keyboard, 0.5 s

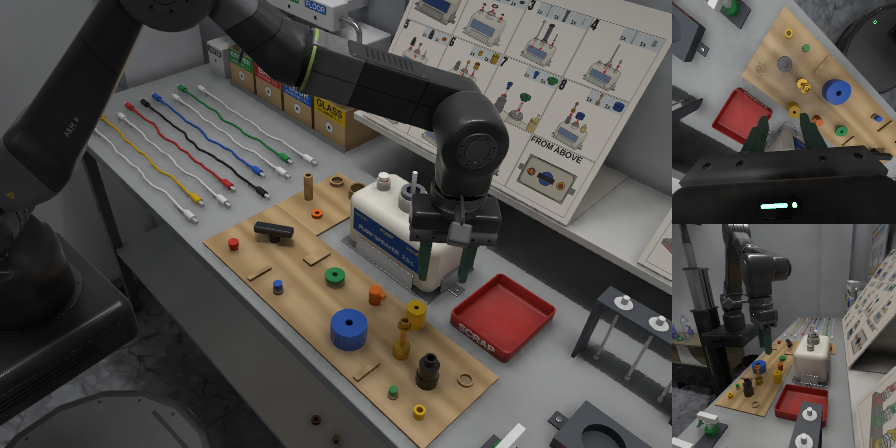R 158 564 565, 0 100 0, -100 -1 7, 45. Base. Camera 1510, 1 65 76, 100 -1 0

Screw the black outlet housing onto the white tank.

> a12 f63 s64 q8
